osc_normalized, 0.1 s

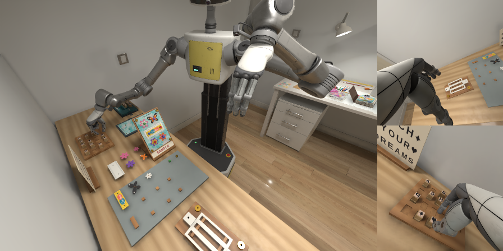R 680 -452 72, -2 0 -100, 95 -30 -2, 10, tips 16 32 134, 17 70 136, 7 47 80, -11 44 71. L 593 357 474, 0 0 -100, -100 0 0, 104, tips 9 10 133, 25 -112 135, 7 -113 135, -11 -113 131. Base. Camera 1015 451 712, -65 -43 -63, -52 85 -4

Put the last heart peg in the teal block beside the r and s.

[-0.003, -0.001, -0.005, 0.000, 0.000, 0.000, 0.81, 0.000, 0.000, 0.000, 0.000, 0.000, 0.000, 0.000, 0.000, 0.000, 0.000, 0.000, 0.000, 0.000, 0.000, 0.000, 0.000, 0.000, 0.000, -1.00, 0.000, 0.000, 0.000, 0.000, 0.000, 0.000, 0.000, 0.000, 0.000, 0.000, 0.000, 0.000, 0.000, 0.000, 0.000]
